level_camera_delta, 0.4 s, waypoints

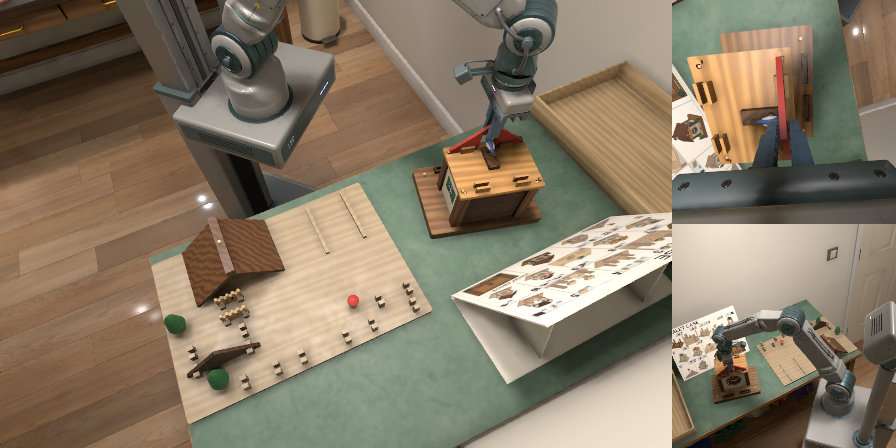R 272 634 565, 1 100 -1, -15 1 99, 12. Base. Camera 841, -5 87 49, 100 6 0

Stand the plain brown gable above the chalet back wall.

R498487499499500500501 B500500500
